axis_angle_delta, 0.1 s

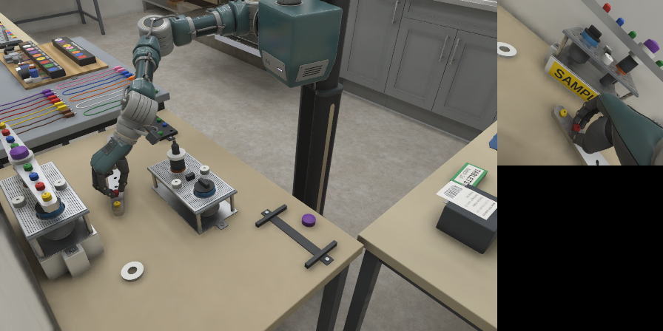R 645 136 836, 5 0 -100, 97 22 5, 10, tips 15 34 124, 23 59 125, 6 58 125, -10 42 60, -21 40 55. Base. Camera 666 937 1458, -36 -71 -60, -89 46 -1

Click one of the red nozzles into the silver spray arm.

position: 0.0 0.0 0.0; gripper: 0.6; thumb: 0.0 0.2 -0.1; index: 0.0 -0.2 0.0; middle: 0.0 -0.2 -0.1; ring: 0.0 0.0 0.0; little: 0.0 0.0 0.0
base: 0.0 0.0 0.0
